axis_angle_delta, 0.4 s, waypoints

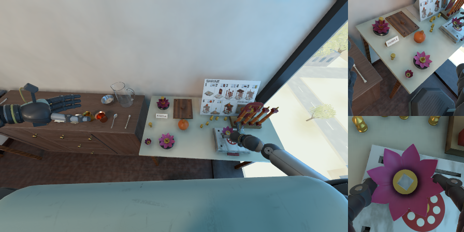R 473 -401 95, 63 2 -77, 16 -98 11, 70, tips 0 -47 145, 23 99 133, 0 41 147, -23 98 134. L 424 369 463, 50 -69 -52, -75 -65 15, 126, tips 0 76 145, 23 -74 147, 0 -74 147, -23 -74 147. Base. Camera 124 -2 838, 56 -2 -83, -3 -100 0

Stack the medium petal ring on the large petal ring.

right position: -0.1 15.9 1.3; rotation: -0.05 0.11 0.99 10.1; gripper: 5.5; thumb: 0.0 0.2 0.0; index: 0.0 0.0 0.0; middle: 0.0 -0.3 0.0; ring: 0.0 0.1 -0.1
left position: 0.0 0.0 0.0; rotation: -0.31 -0.95 -0.06 0.1
base: 0.0 0.0 0.0
